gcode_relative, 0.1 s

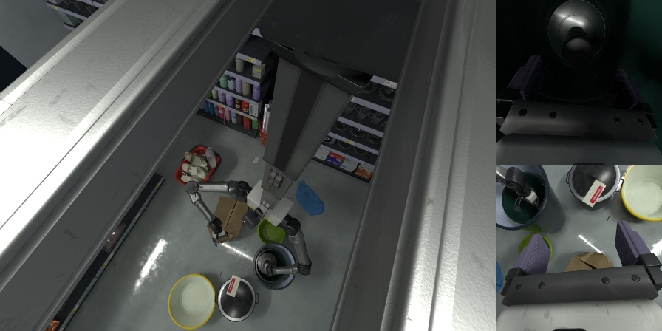R 434 -123 749, 39 63 -67, 85 -53 0, 94. L 335 312 303, -21 -8 -98, -34 94 0, 94. Base. Camera 378 86 2518, -30 -23 -92, -61 79 0

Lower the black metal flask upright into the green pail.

T2 G91 G1 X0.1 Y-0.1 Z23.3
